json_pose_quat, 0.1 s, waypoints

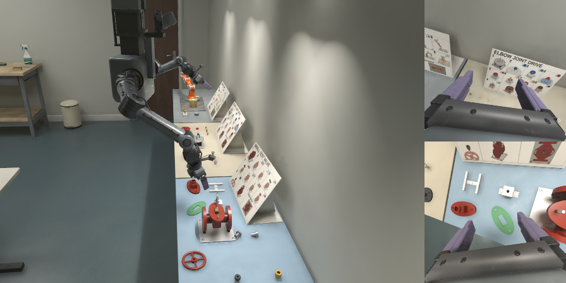R 473 -470 977, 19 36 -91, 60 -78 -18, 94. L 393 546 1209, 72 26 -64, 34 -94 0, 94. Base. Camera 638 -1880 1856, -7 91 -42, 100 9 3
{"right": {"position": [0.473, -0.470, 0.977], "rotation": [0.145, -0.932, -0.298, -0.150], "gripper": 0.094}, "left": {"position": [0.393, 0.546, 1.209], "rotation": [0.072, -0.892, -0.158, -0.418], "gripper": 0.094}, "base": [0.000, 0.000, 0.000]}

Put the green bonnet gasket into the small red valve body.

{"right": {"position": [0.463, -0.471, 0.957], "rotation": [0.170, -0.902, -0.344, -0.197]}, "left": {"position": [0.393, 0.545, 1.208], "rotation": [0.073, -0.891, -0.161, -0.418]}, "base": [0.000, 0.000, 0.001]}
